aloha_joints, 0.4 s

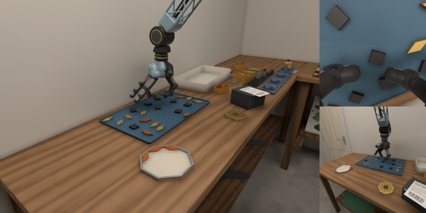R joints 18 56 2 84 2 39 -58, 809 -213 59, 4 4 -100, 78 62 6, 35, tips 0 -30 158, 30 122 159, 0 28 160, -30 125 157. Torso joints 577. Camera 515 715 445, 28 -87 -41, -96 -30 -2
[0.316, 0.981, 0.032, 1.458, 0.039, 0.673, -1.004, 0.23, 0.000, -0.030, 0.158, 0.030, 0.122, 0.159, 0.000, 0.028, 0.160, -0.030, 0.125, 0.157, 0.577]

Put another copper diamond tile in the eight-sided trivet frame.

[0.497, 1.095, 0.117, 1.210, -0.042, 0.827, -1.408, 0.23, 0.000, -0.031, 0.158, 0.030, 0.126, 0.156, 0.000, 0.028, 0.160, -0.030, 0.125, 0.157, 0.577]
